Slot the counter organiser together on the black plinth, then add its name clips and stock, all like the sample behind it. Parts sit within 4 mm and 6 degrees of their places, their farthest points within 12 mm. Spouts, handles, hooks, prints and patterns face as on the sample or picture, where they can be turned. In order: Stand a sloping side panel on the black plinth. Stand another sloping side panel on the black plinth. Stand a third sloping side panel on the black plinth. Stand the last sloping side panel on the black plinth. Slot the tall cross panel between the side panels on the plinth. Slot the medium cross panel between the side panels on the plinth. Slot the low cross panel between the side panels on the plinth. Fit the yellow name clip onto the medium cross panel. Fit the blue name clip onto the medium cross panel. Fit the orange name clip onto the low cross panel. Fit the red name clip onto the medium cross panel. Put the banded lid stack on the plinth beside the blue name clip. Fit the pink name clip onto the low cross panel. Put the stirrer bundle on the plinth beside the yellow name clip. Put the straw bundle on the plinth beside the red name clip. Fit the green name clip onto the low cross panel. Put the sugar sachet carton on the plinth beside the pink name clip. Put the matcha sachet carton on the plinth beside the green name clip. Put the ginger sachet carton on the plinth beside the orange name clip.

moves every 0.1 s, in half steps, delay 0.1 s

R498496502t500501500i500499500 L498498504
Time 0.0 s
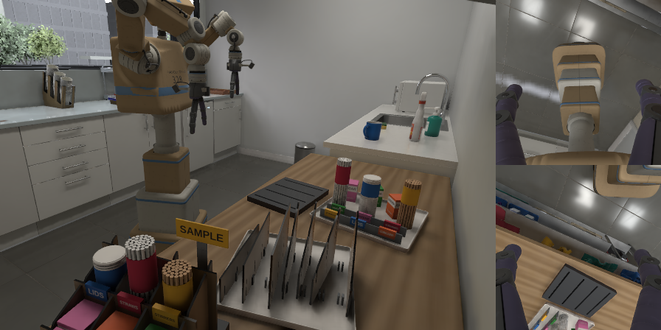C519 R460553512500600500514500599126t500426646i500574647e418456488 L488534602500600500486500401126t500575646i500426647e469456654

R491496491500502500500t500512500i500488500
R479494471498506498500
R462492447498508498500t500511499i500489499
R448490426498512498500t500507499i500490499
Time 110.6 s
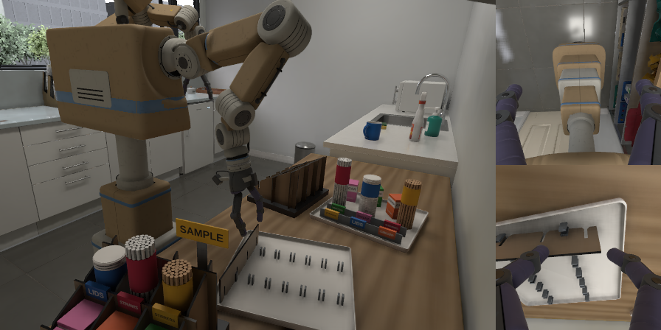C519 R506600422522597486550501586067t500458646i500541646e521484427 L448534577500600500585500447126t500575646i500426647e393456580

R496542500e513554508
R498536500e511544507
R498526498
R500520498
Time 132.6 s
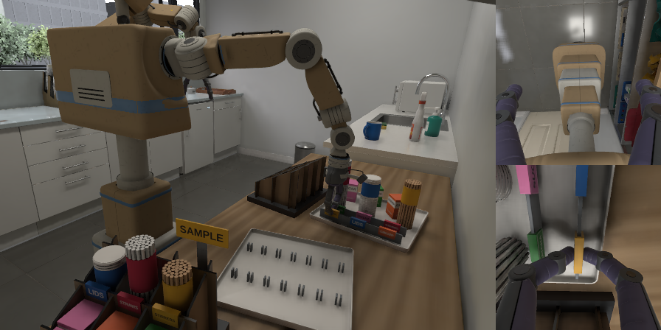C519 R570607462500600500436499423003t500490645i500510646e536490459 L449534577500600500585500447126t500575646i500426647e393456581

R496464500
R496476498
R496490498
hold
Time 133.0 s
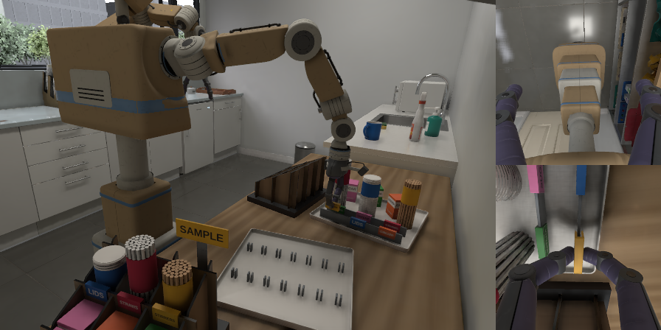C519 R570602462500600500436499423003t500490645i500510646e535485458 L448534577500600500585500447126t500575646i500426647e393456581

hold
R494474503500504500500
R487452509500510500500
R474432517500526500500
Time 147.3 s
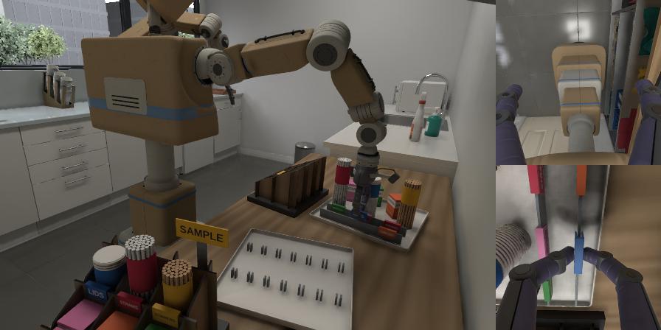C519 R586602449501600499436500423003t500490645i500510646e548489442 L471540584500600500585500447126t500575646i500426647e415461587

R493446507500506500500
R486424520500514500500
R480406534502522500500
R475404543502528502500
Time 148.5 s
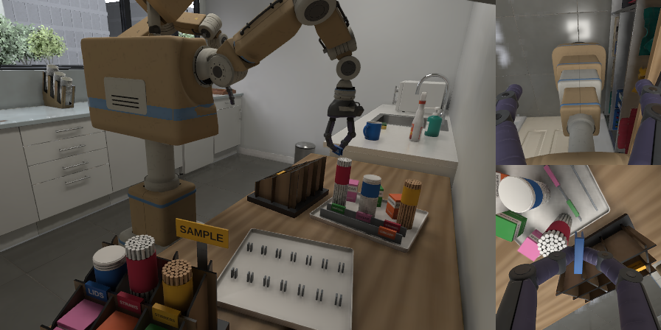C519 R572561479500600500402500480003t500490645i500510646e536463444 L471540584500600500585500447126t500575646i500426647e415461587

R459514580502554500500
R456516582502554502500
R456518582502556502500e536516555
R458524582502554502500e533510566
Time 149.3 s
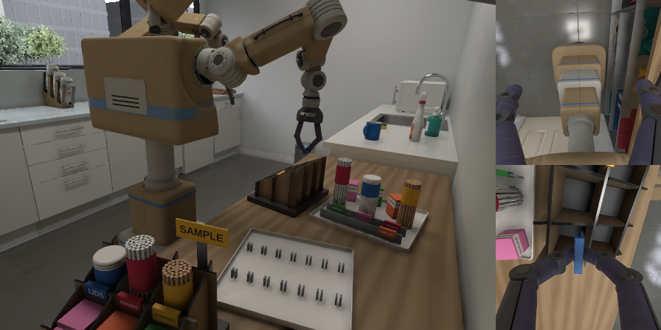C519 R555573513499600500417499555003t500490645i500510646e550470467 L471540584500600500585500447126t500575646i500426647e415461587

R488544519504514500500
R496526504
hold
hold
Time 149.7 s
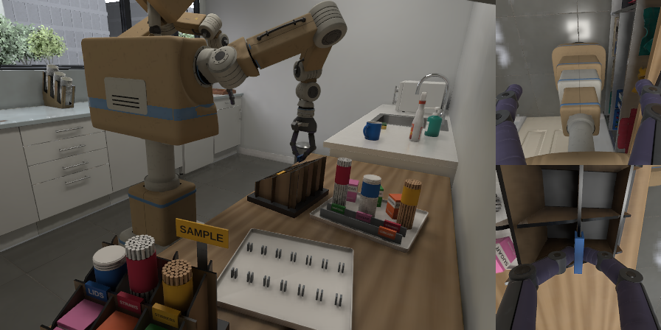C519 R554581517499600501423498563003t500490645i500510646e553474475 L471540584500600500585500447126t500575646i500426647e415461587

R496496500
R496498500
R498506500
R498514500498500502500
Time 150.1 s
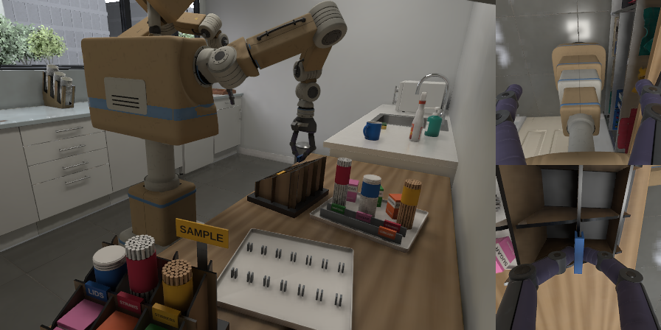C519 R553581518499600502422498563003t500490645i500510646e553474475 L471540584500600500585500447126t500575646i500426647e415461587

R498514500
R498512500
R496514500
R496516500
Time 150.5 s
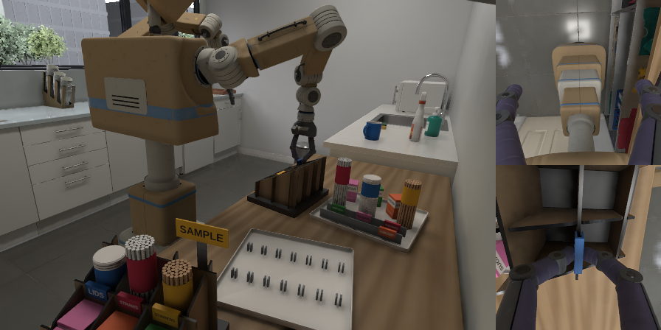C519 R554585518498600501423498563003t500490645i500510646e554476477 L471540584500600500585500447126t500575646i500426647e415461587

R496518500
R496522500
R496524498
R496520498
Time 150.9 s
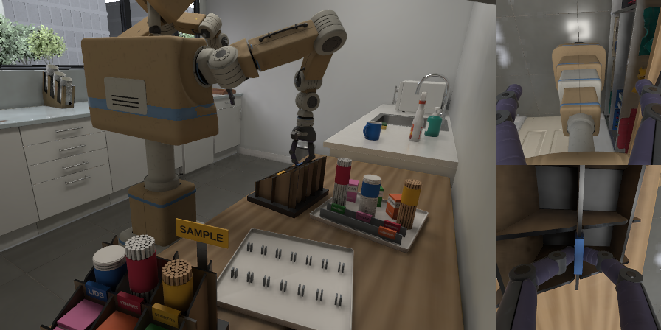C519 R553590518498600501422498563003t500490645i500510645e555479479 L471540584500600500585500447126t500575646i500426647e415461587

R498520498
R498516498
R498506498
R498498498
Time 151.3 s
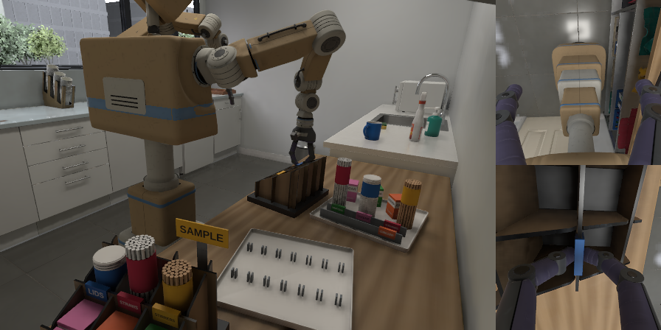C519 R553590518498600501422498563003t500491644i500510645e555479480 L470540584500600500585500447126t500575646i500426647e416461587

R496498498
hold
hold
hold
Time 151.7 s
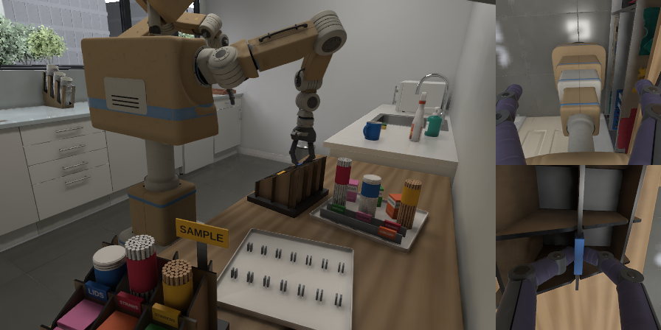C519 R554589518498600501423498563003t500490644i500510645e555479479 L471540584500600500585500447126t500575646i500426647e415461587

Rt500516492i500476487
Rt500506498i500491497
R496498500t500499500i500501500
Rt500497500i500503500
Rt500497500i500503500
hold
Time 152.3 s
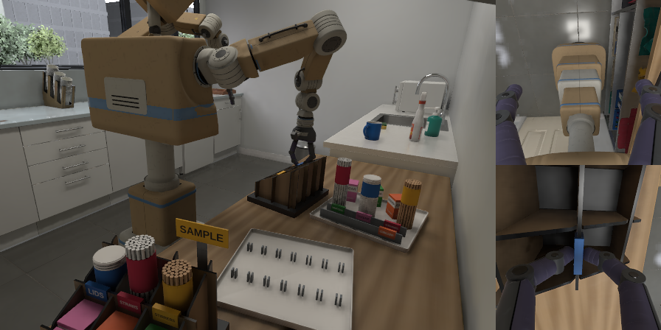C519 R553589518498600501423498563008t500488645i500512645e555479479 L471540584500600500585500447126t500575646i500426647e415461587

Rt500498500
Ri500502500
Rt500498501i500503501
Rt500497501i500503501
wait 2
R498492498i500501500
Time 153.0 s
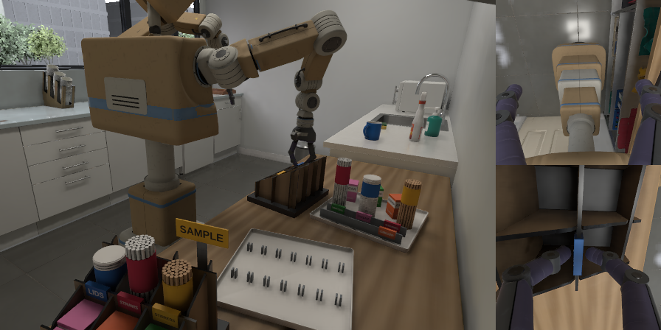C519 R553590518498600501423498563017t500483646i500516646e555479479 L471540584500600500585500447126t500575646i500426647e415461587

R498476498
R496454500
R496430500
R496414500
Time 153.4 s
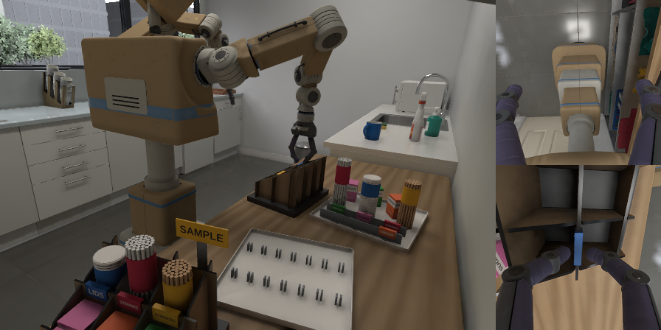C519 R553583518498600501422498563018t500483646i500517646e554476477 L471540584500600500585500447126t500575646i500426647e415461587

R498424498
R498446498
R498470500
hold
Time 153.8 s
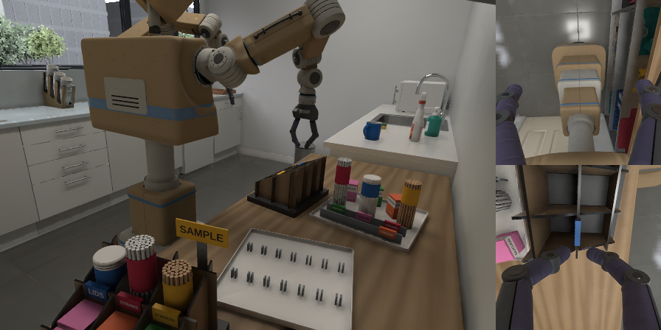C519 R553569518498600501422498563018t500483646i500517646e550468471 L471540584500600500585500447126t500575646i500426647e415461587

hold
hold
hold
R496506500e500510504 L496508500e504512496
R496524500e500526504 L496526500e504528496
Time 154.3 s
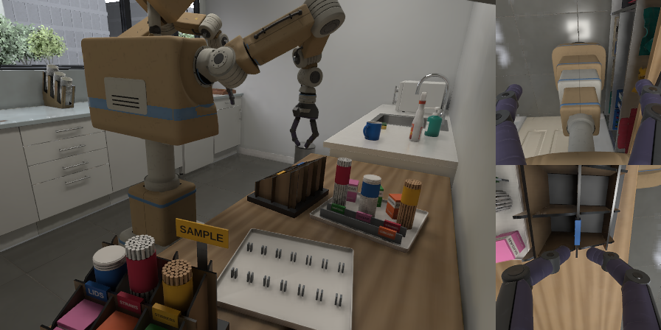C519 R554569518498600501423498563018t500483646i500517646e549468471 L471540584500600500585500447126t500575646i500426647e415461587

R496536500e500538502 L496538500e504540496
R498538500e500542502 L496540498e504544496
R498530500e500534502 L496530498e502534496
R496516498 L494516497e502518496
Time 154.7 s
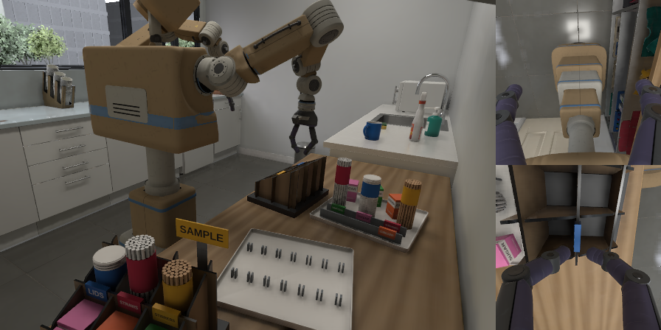C519 R553576518498600501423498563018t500483646i500517646e549475472 L471548584500600500585500447126t500575646i500426647e415469587

R496500498 L494500499e504506498
hold
hold
hold
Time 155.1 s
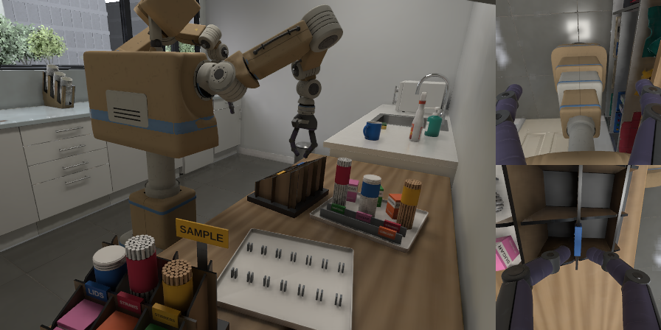C519 R553579518498600501423498563018t500483646i500517646e549477472 L470549584500600500585500447126t500575646i500426647e415471587

R503482488500494500500
R513464473500484500500
R526452453502474498500 L496498498
R536448434500466498500
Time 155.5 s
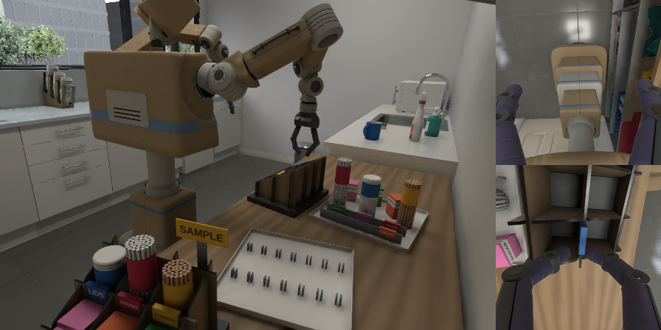C519 R555575515498600501419498559018t500483646i500517646e548476468 L471550584500600500585500447126t500575646i500426647e415471587

R541456422498460498500
R546462417498454498500
R548470415498454500500
R548476413498452500500
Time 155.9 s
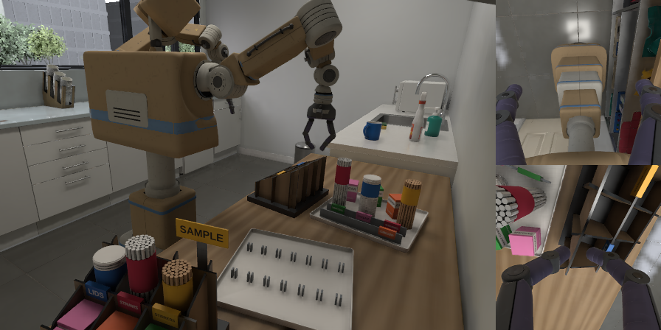C519 R565566499499600502405498532018t500483646i500517646e543475452 L471550584500600500585500447126t500575646i500426647e415471587

R549484409498452498500e475486475
R549492411498452496500e482486486
R551502409498452496500
R548514415498454498500
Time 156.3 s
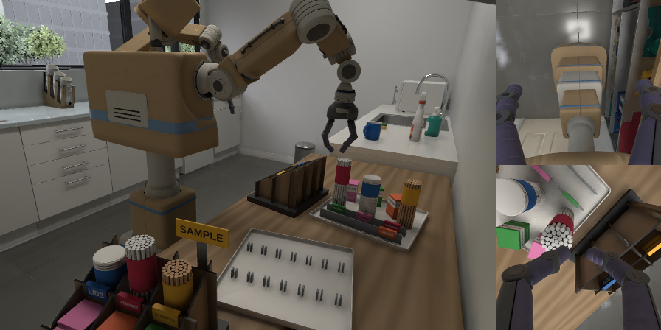C519 R576563480498600501400498496018t500483646i500517646e537473445 L471550584500600500585500447126t500575646i500426647e415471588

R546532419498456498500
R541550426498460498500
R538558430498462498500
R538562430500462498500
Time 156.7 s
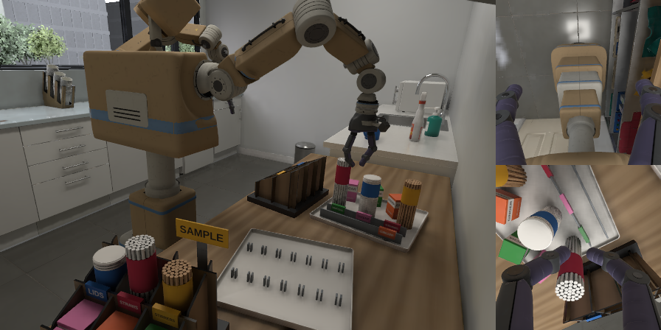C519 R586570462498600501406499465018t500483646i500517646e539476444 L471550584500600500585500447126t500575646i500426647e415471588

R538562430500462496500
R538564430498462496500
R538564432498462498500
R535560438498464498500
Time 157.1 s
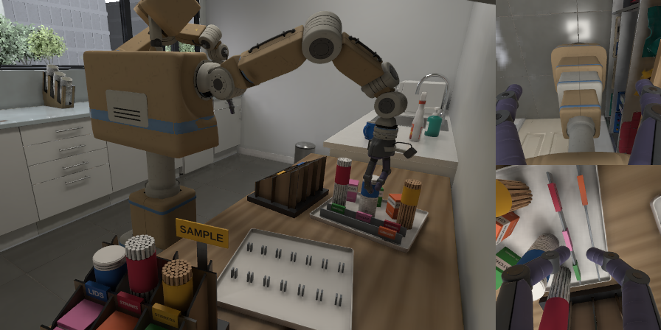C519 R595584447499600501420499440018t500483646i500517646e545486445 L471550584500600500585500447126t500575646i500426647e415471588

R526546451498474496500
R516532466500482496500
R506514483500490498500
hold
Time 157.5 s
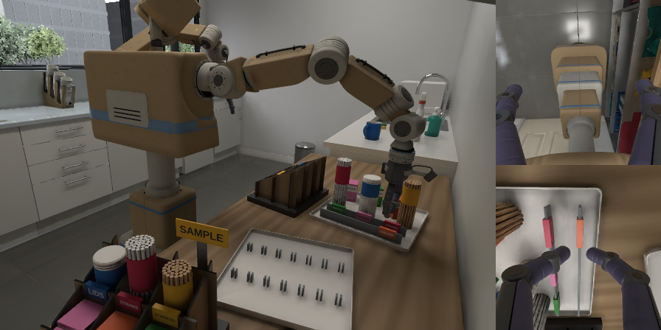C519 R602596436499600501435500424018t500483646i500517646e550498447 L471550584500600500585500447126t500575646i500426647e415471588

R496496500
hold
R494500499
R494516499
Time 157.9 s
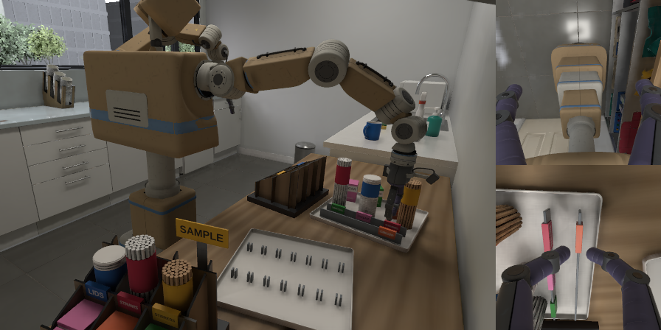C519 R603596436499600500436500423018t500483646i500517646e550499447 L471550584500600500585500447126t500575646i500426647e415471588

R494532499498500498500
R494538499
R494536499
R494530499500500498500
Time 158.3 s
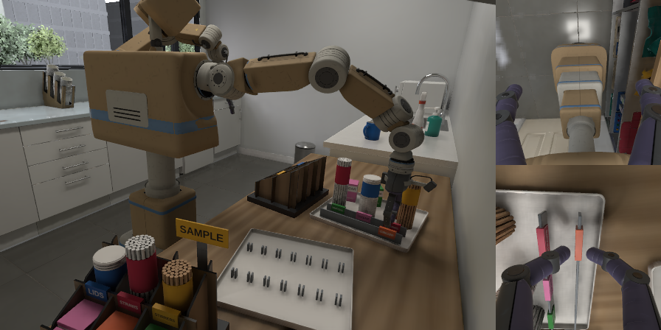C519 R603603436500600500436500423018t500483646i500517646e551503447 L471550584500600500585500447126t500575646i500426647e415471588

R492524499
R494510499
hold
R494496499
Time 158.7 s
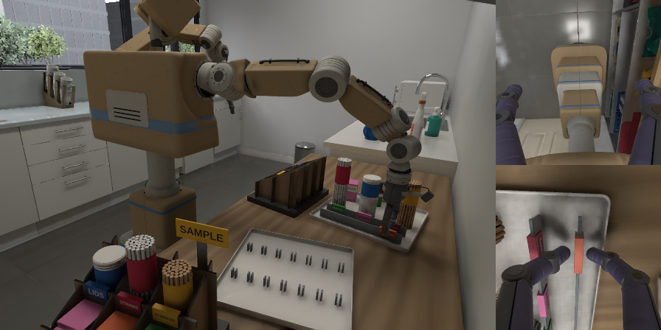C519 R603609435500600500436500423018t500483646i500517646e552508447 L471550584500600500585500447126t500575646i500426647e415471588

Rt500504500i500496500
hold
Rt500504500i500496500
Rt500504500i500496500
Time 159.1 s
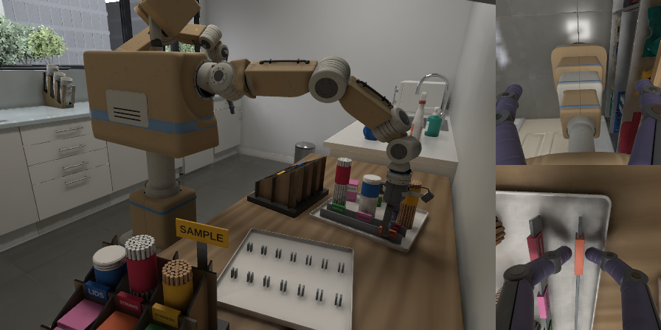C519 R603609435501600500436500423013t500485646i500515646e552508447 L471550584500600500585500447126t500575646i500426647e415471588

Rt500504500i500496500
Rt500504500i500496500
Rt500503499i500494498
R492494499t500512494i500482491
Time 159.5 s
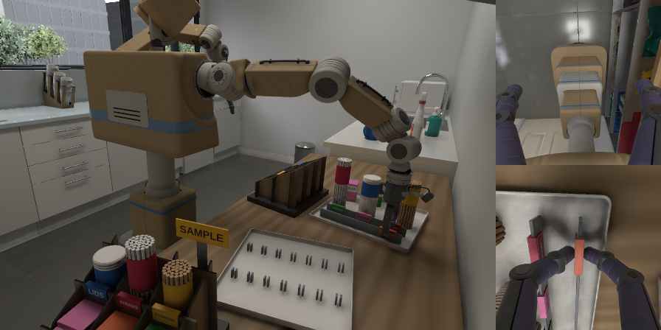C519 R603609435501600500436500423007t500489646i500512647e552508447 L471550584500600500585500447126t500575646i500426647e415471588

Rt500519489i500471483
Rt500522487i500468480
Rt500521488i500468481
R494484499
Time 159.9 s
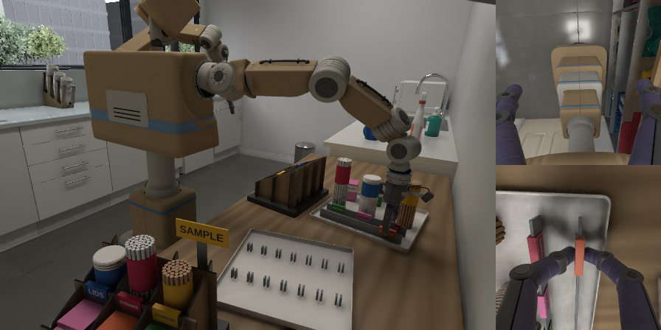C519 R603609435501600500436500423003t500491645i500511646e552508447 L471550584500600500585500447126t500575646i500426647e415471588

R494474499t500520489
R492466499
R492458499
R492458499
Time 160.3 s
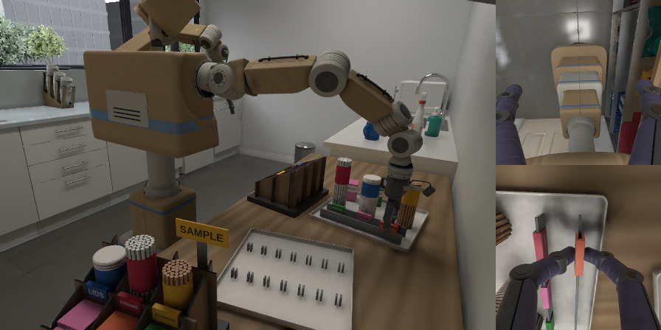C519 R603604435501600500436500423003t500491645i500511646e551505447 L471550584500600500585500447126t500575646i500426647e415471588

R492462499
R494478499
R494490499
hold
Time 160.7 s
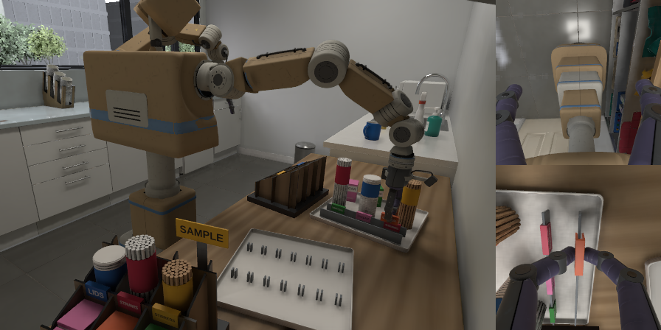C519 R603598435501600500436500423003t500491645i500511646e550499447 L471550584500600500585500447126t500575646i500426647e415471588

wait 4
R494496499
hold
hold
B500501500
B500508500
B499518500
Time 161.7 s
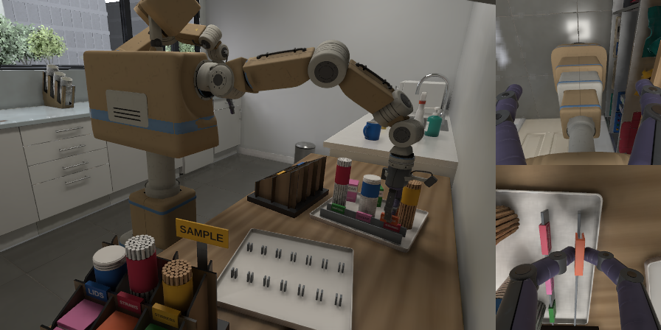C519 R602598435501600500436500423003t500491645i500511646e550499447 L471550584500600500585500447126t500575646i500426647e415471588

B499522500
B499515500
R494496499
hold
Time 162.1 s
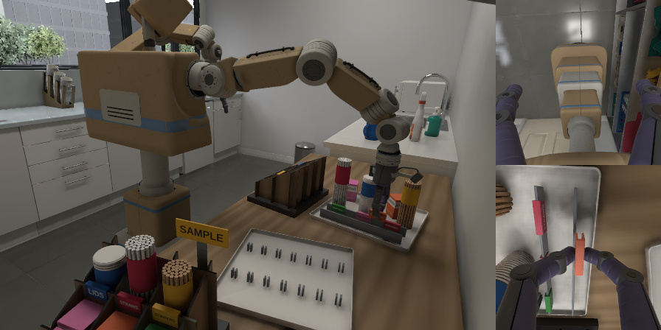C519 R595597440501600499436500423003t500491645i500511646e543499450 L463550589500600500585499447126t500575646i500426647e408471592

hold
hold
hold
hold
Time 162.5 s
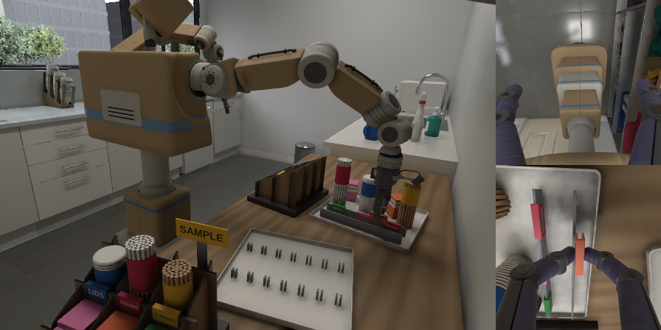C519 R596599439500600500436500423003t500491645i500511646e544499450 L465550587499600500585501447126t500575646i500426647e409471591

hold
hold
R484484512500508500500
R468466533500518500500
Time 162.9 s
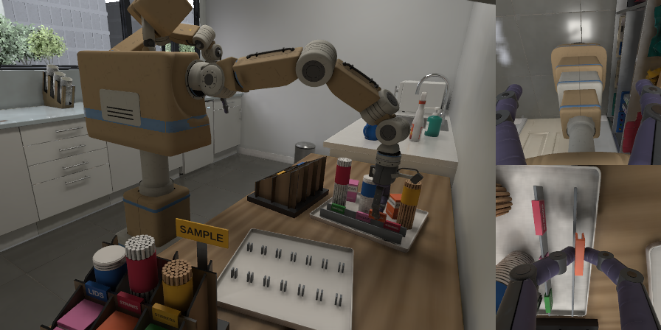C519 R596598439501600500436500423003t500491645i500511646e544499450 L464550588500600500585500447126t500575646i500426647e408471591

R452450551502530500500
R439444559502538500500
R436440565502540502500
R436440569502540502500
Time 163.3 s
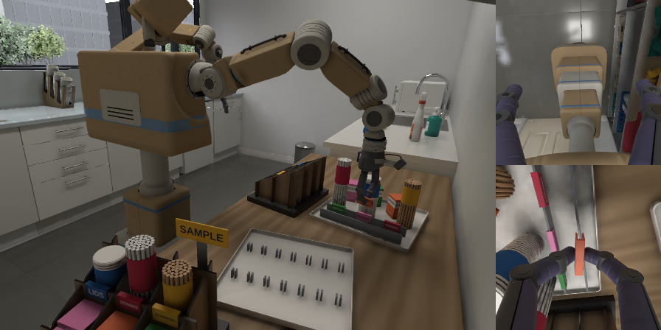C519 R587589449501600500421501438003t500491645i500511646e537487446 L464550588500600500585500447126t500575646i500426647e408471591

R435440571502542502500
R435440571502542504500
R433444571502542504500
R433448573502544502500
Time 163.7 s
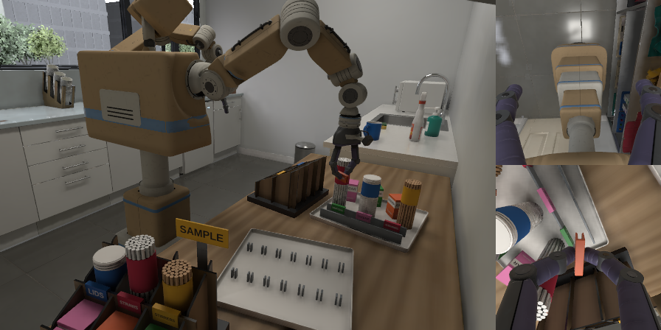C519 R573577465501600501406501466003t500491645i500511646e529477443 L464550588500600500585500447126t500575646i500426647e409471591

R433458577502546502500
R430468579502546504500
R426482582502548504500
R424498584502550504500
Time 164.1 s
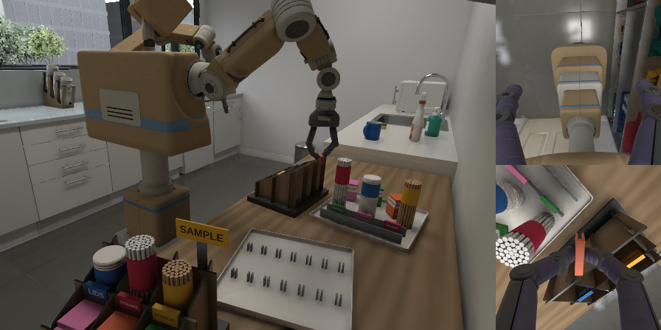C519 R559568481501600501400501499003t500491645i500511646e526473443 L464550588500600500585500447126t500575646i500426647e409471591

R426518582502548504500
R431534577502546504500
R433544577504544504500e551520564
R433548573504544502500
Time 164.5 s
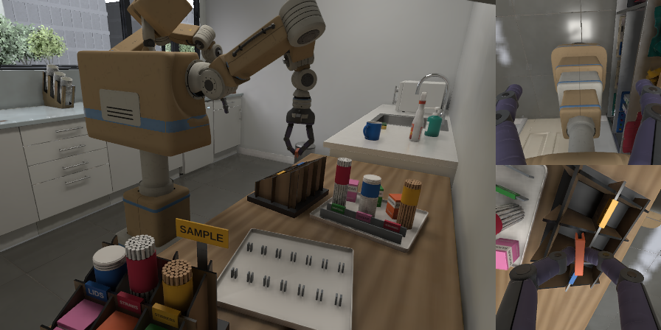C519 R544571498500600501406499535003t500491645i500511646e534476451 L464550588500600500585500447126t500575646i500426647e409471591

R440550564502540502500
R450554553502532502500
R466554534504520502500
R484546516504510502500
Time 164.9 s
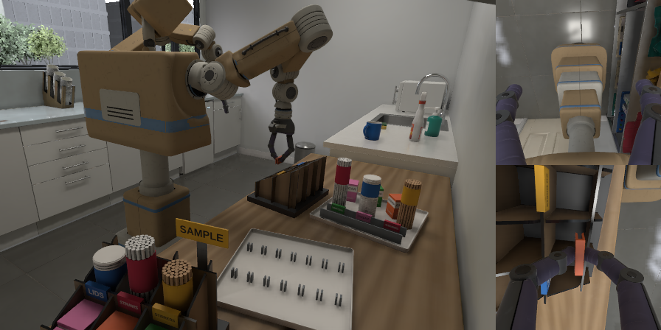C519 R532583512499600501420499560003t500491645i500511646e543478471 L464550588500600500585500447126t500575646i500426647e409471591

R494526503
R496508500
hold
hold
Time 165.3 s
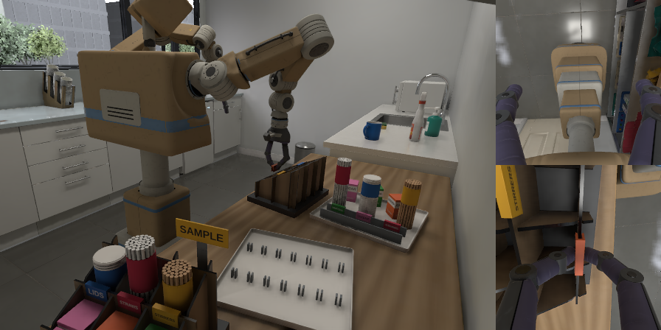C519 R530590514498600502423497563003t500491645i500511646e545482476 L464550588500600500585500447126t500575646i500426647e409471591

Rt500520490i500467480
L496498500
hold
R500498500
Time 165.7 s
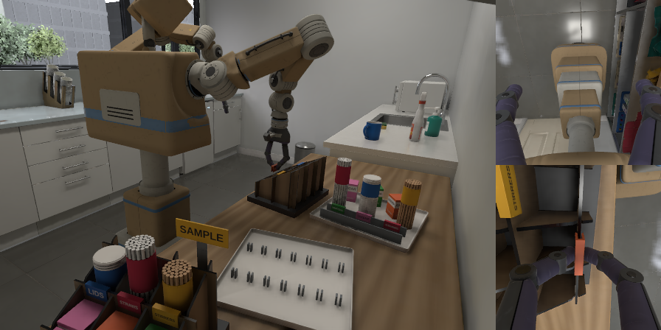C519 R530590514498600503423497563003t500491645i500510646e545482476 L464550588500600500585500447126t500575646i500426647e409471591

hold
R498496500
hold
hold
R496506500498500500500
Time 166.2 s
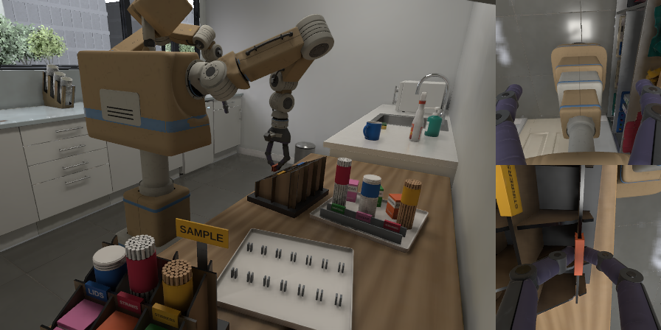C519 R530590515498600503423497563003t500491645i500510646e545482476 L464550588500600500585500447126t500575646i500426647e409471591

R494516501
R496520502498500500500
R496518500
R496522498
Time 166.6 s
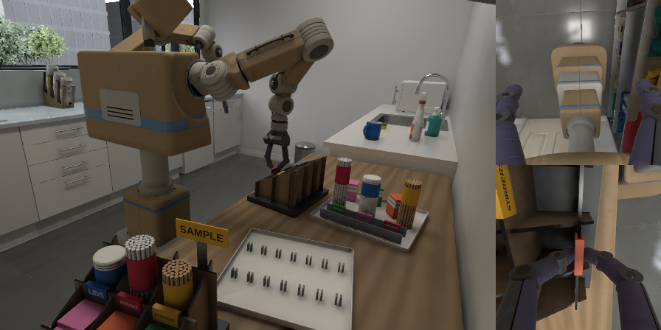C519 R530593515498600501423498563003t500491645i500510646e546484479 L464550588500600500585500447126t500575646i500426647e409471591

R498526498
R498528500
R498526500
R498520498t500521489i500469482
